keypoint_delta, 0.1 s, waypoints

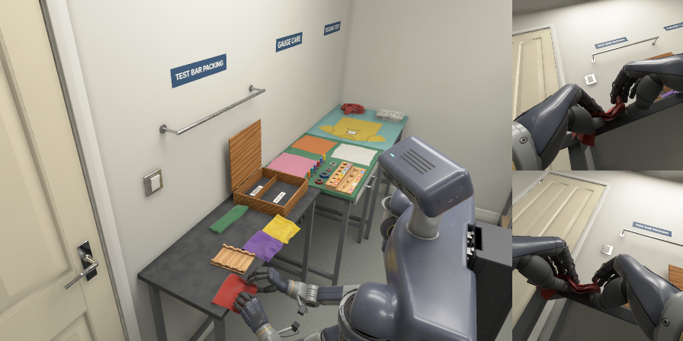R -8 1013 960, -95 30 1, -29 -94 17, 16, tips 15 31 124, 21 62 126, 4 62 126, -12 61 122, -28 63 109. L -31 1021 912, -49 28 83, 27 95 -16, 0, tips 14 -37 125, 22 -50 126, 4 -52 127, -12 -47 122, -28 -49 109. Base. Camera 1831, 1 48 88, 100 -1 0

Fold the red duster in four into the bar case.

R501501500498495501501505499t500503500i500496500m500497500r500497500l500498500 L501499501500505499497496500t503475490i498514494m500509496r500500500l500500500 B500500499
